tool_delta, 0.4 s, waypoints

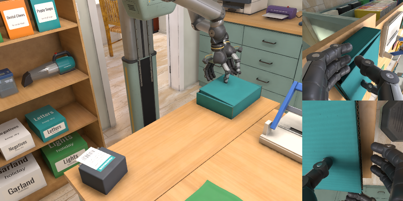R 290 617 1177, 6 100 -8, -66 10 75, 67, tips 0 -45 145, 23 39 146, 0 40 146, -23 40 146. L 398 618 1243, 27 66 -70, 24 -75 -62, 4, tips 0 12 145, 23 -10 146, 0 -10 146, -23 -11 147. Base. Camera 706, -4 52 85, 100 7 0

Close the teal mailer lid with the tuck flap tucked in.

R499501507494500500498t500502501i500500500m500500500r500500500 L500497501501500501499t500500500i500500500m500500500r500488503 B500500500
